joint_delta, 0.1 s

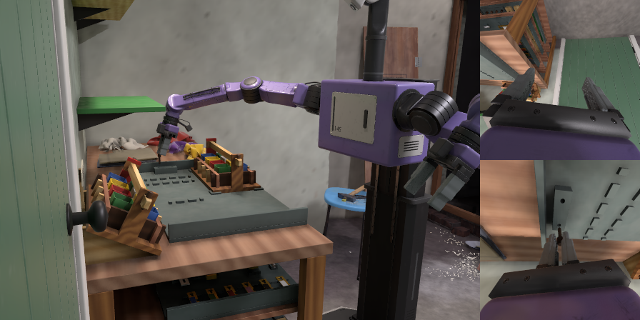R joints 109 65 40 42 -27 -71 -25, 547 -684 105, 34 4 -94, -15 99 -1, 13. L joints 145 138 67 134 -52 -120 20, 341 446 210, 52 -24 -82, 42 91 0, 94. Torso joints 730. Base. Camera 1070 982 470, -46 -86 -23, -88 48 1

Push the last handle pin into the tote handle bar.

R602562495557468410452494 L500499499500499501501500 B500500500
